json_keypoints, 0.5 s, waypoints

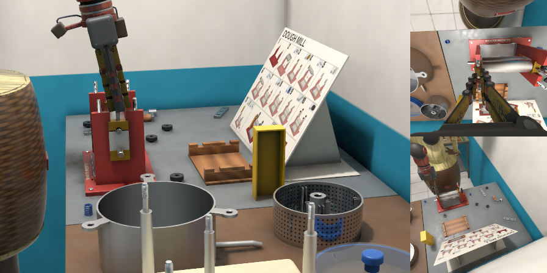R 346 -108 184, 17 -2 -98, 10 99 0, 7. Camera 126 -1412 523, 28 91 -30, 95 -30 -1
{"arm": {"points": [324.7, -105.4, 302.6, 344.2, -121.0, 184.5, 346.9, -94.5, 184.4]}}

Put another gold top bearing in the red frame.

{"arm": {"points": [325.3, -105.6, 300.4, 343.7, -126.3, 182.1, 347.6, -88.7, 182.2]}}
